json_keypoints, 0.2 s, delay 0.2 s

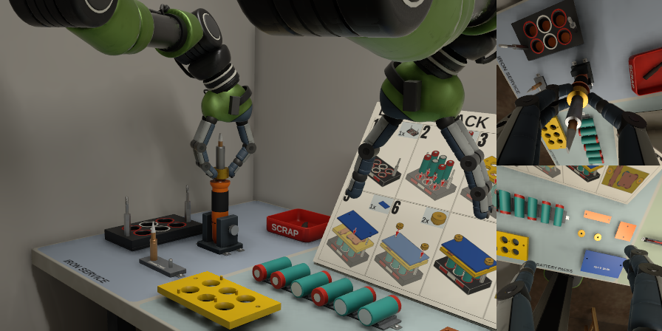R 519 22 1002, 4 2 -100, 44 -90 0, 126, tips 0 -75 146, 12 74 147, -12 74 147. L 548 493 944, -9 2 -100, 97 -21 -9, 19, tips 0 19 143, 12 -18 146, -12 -18 146. Base. Camera -47 -471 1178, 55 81 -20, 83 -56 1
{"right": {"points": [513.9, 19.8, 1121.8, 486.7, 87.7, 1001.8, 551.3, -43.3, 1002.0], "thumb": [0.0, -74.8, 145.6], "index": [11.5, 73.6, 146.7], "middle": [-11.5, 73.6, 146.7]}, "left": {"points": [558.3, 490.0, 1064.0, 566.7, 488.6, 942.7, 528.4, 496.9, 946.3], "thumb": [0.0, 18.5, 143.4], "index": [11.5, -17.6, 145.6], "middle": [-11.5, -18.2, 145.6]}, "base": [0.0, 0.0, 0.000]}

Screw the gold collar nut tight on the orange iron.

{"right": {"points": [513.2, 19.5, 1122.0, 486.1, 87.5, 1002.1, 550.8, -43.5, 1002.2]}, "left": {"points": [548.8, 481.8, 1064.6, 549.5, 480.0, 944.0, 541.8, 502.6, 946.0], "thumb": [0.0, -12.0, 127.0], "index": [11.5, 6.3, 134.7], "middle": [-11.5, 5.7, 134.6]}, "base": [-0.2, 0.0, 0.000]}
